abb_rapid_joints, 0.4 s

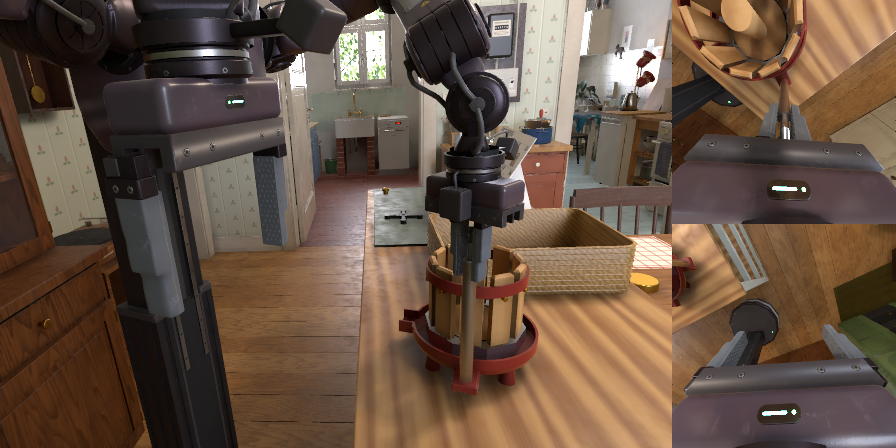R joints -17 123 15 122 -69 24 135, 391 -351 337, 0 0 -100, 0 -100 0, 110. L joints 106 -7 -126 71 -58 26 54, 520 -47 213, 0 0 -100, 89 -45 0, 17. Torso joints 916. Base. Camera 584 -566 447, -42 85 -31, 91 42 -6
T_ROB_R: MoveAbsJ [-16.8,122.5,15.5,121.7,-69.3,23.7,135.4], vmax, fine, tool0;
T_ROB_R: g_MoveTo 110.0;
T_ROB_L: MoveAbsJ [105.9,-6.7,-126.2,71.2,-57.7,26.3,53.9], vmax, fine, tool0;
T_ROB_L: g_MoveTo 17.4;
Set_torso [916.3];
Set_base [0.0,0.0,0.0];

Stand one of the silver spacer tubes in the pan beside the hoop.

T_ROB_R: MoveAbsJ [-17.0,122.7,15.6,121.5,-69.2,23.8,135.4], vmax, fine, tool0;
T_ROB_L: MoveAbsJ [105.7,-6.8,-126.3,71.1,-57.6,26.2,53.9], vmax, fine, tool0;
T_ROB_L: g_MoveTo 44.4;
Set_base [-0.1,-0.1,0.0];
